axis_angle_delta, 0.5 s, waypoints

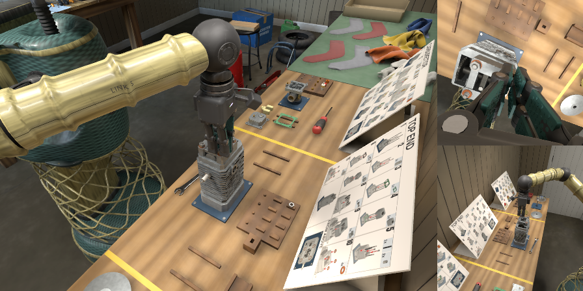R 710 -242 240, 0 0 -100, -12 -99 0, 6. Base. Camera 877 -678 655, -27 70 -66, 94 33 -4

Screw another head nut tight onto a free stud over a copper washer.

position: 0.0 0.0 0.0; rotation: 0.00 0.00 -1.00 59.7; gripper: 0.5
base: 0.0 0.0 0.0
